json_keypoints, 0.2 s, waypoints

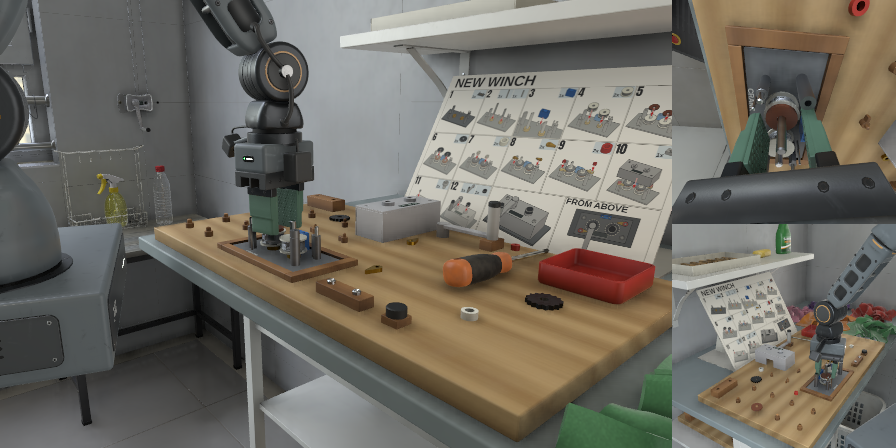R 379 50 66, 0 0 -100, 82 57 0, 36. Camera 234 -589 219, 33 92 -24, 94 -34 0
{"arm": {"points": [379.6, 50.0, 185.8, 356.5, 34.4, 65.7, 402.3, 66.1, 65.8]}}

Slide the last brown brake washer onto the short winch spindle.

{"arm": {"points": [379.4, 50.3, 205.6, 356.6, 34.4, 85.6, 402.3, 66.3, 85.6]}}
